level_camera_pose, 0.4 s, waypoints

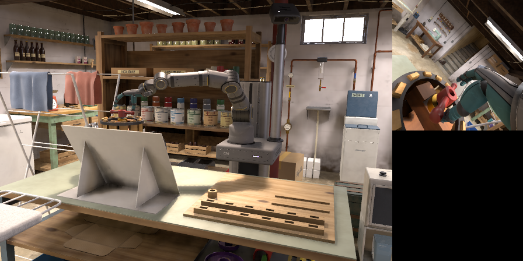R -328 162 1523, -40 91 8, -90 -41 17, 74, tips 11 -4 104, 18 83 105, 3 82 105. Base. Camera 461, 0 17 99, 100 -1 0
R418541631460591508410459517074t500500500i500500500m500500500 B500500500

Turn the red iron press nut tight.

R418541630460591508410459517076t502498500 B500499500
